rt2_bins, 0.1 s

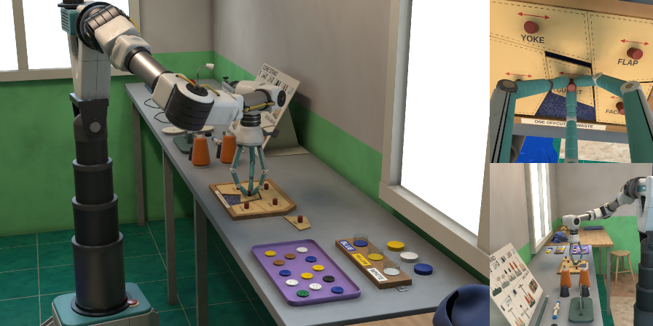R 396 -315 31, -1 0 -100, -52 -85 1, 8, tips 0 -9 198, 9 5 199, -10 6 199. Base. Camera -458 -2201 758, 39 87 -30, 91 -41 0

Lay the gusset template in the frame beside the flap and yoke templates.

0 129 128 127 128 128 128 251 128 122 131 135 132 132 121 132 132 128 128 128
